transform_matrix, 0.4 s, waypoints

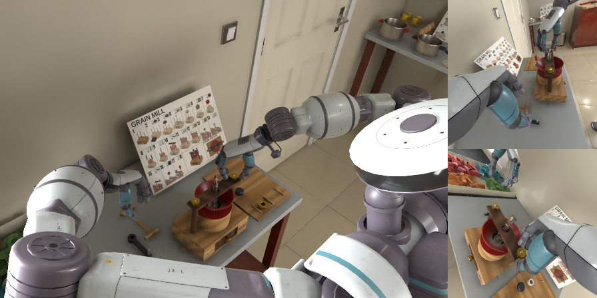R 597 -175 992, 0 -1 -100, 82 58 -1, 34, tips 21 30 153, 34 85 154, 9 85 155. L 678 161 1004, -27 -14 -95, -47 89 0, 56, tips 21 -20 153, 30 -97 155, 5 -96 155. Base. Camera -22 675 1992, 47 -59 -65, -72 -69 11
right matrix: -0.575 0.818 0.003 0.597 0.818 0.575 -0.013 -0.175 -0.012 -0.005 -1.000 0.992; gripper: 0.034; thumb: 0.021 0.030 0.153; index: 0.034 0.085 0.154; middle: 0.009 0.085 0.155
left matrix: -0.844 -0.465 -0.266 0.678 -0.443 0.885 -0.143 0.161 0.302 -0.003 -0.953 1.004; gripper: 0.056; thumb: 0.021 -0.020 0.153; index: 0.030 -0.097 0.155; middle: 0.005 -0.096 0.155
base: 0.000 0.000 0.000

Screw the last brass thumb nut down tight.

right matrix: -0.574 0.819 0.003 0.597 0.819 0.574 -0.011 -0.174 -0.010 -0.004 -1.000 0.992; gripper: 0.031; thumb: 0.021 0.032 0.153; index: 0.034 0.083 0.154; middle: 0.009 0.082 0.155
left matrix: -0.847 -0.463 -0.263 0.678 -0.441 0.886 -0.141 0.161 0.298 -0.003 -0.954 1.004; thumb: 0.021 -0.019 0.153; middle: 0.005 -0.097 0.155
base: 0.000 0.000 -0.001
